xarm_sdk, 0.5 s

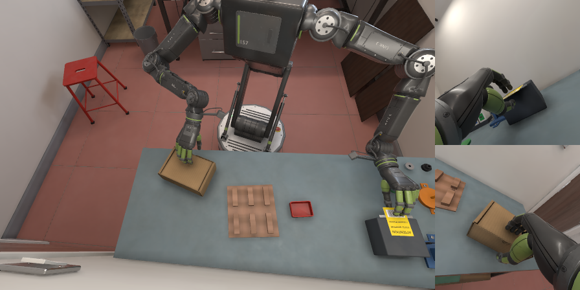R 546 -91 73, 22 6 -97, 98 -3 21, 62, tips 15 8 124, 21 85 125, 4 86 125, -13 86 122, -28 88 109. L 492 618 77, 81 30 -50, -46 -18 -87, 23, tips 15 -28 124, 23 -66 125, 6 -65 125, -10 -40 66, -21 -39 59. Base. Camera 806 186 813, -40 -25 -88, -39 92 -8
right.set_servo_cartesian([545.5, -90.8, 73.3, 167.6, -3.8, 89.1])
right.set_gripper_position(547)
right.move_thumb(15.1, 8.5, 124.5)
right.move_index(21.2, 84.8, 125.4)
right.move_middle(4.2, 85.7, 124.8)
right.move_ring(-12.9, 85.6, 122.0)
right.move_little(-27.6, 87.6, 108.9)
left.set_servo_cartesian([492.0, 617.7, 77.2, -119.8, -0.1, -69.5])
left.set_gripper_position(203)
left.move_thumb(15.2, -27.7, 124.0)
left.move_index(23.4, -65.8, 125.2)
left.move_middle(6.2, -65.4, 125.2)
left.move_ring(-9.6, -40.1, 65.9)
left.move_little(-21.4, -39.2, 59.5)
base.move(0.0, 0.0, 0.0)

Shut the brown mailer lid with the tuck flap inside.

right.set_servo_cartesian([544.5, -89.9, 75.3, 168.0, -3.9, 89.0])
right.set_gripper_position(462)
right.move_thumb(15.1, 13.5, 124.5)
right.move_index(21.4, 79.8, 125.4)
right.move_middle(4.1, 81.0, 125.5)
right.move_ring(-12.9, 80.6, 122.0)
right.move_little(-27.6, 81.6, 108.9)
left.set_servo_cartesian([492.3, 617.7, 77.5, -119.8, -0.1, -69.5])
left.set_gripper_position(133)
left.move_thumb(15.2, -31.7, 124.0)
left.move_index(23.4, -61.8, 125.2)
left.move_middle(6.2, -60.4, 125.1)
left.move_ring(-9.6, -40.2, 65.2)
left.move_little(-21.3, -39.3, 59.5)
base.move(0.0, -0.1, 0.0)
